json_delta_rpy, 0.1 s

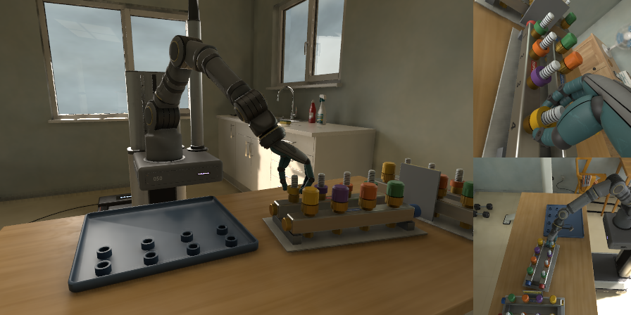R 559 223 98, 0 0 -100, 67 74 0, 25, tips 12 19 104, 20 56 105, 6 57 106. Base. Camera 1085 -155 307, -90 39 -21, 40 92 0

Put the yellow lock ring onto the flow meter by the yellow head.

{"arm": {"grip": 0.13}}
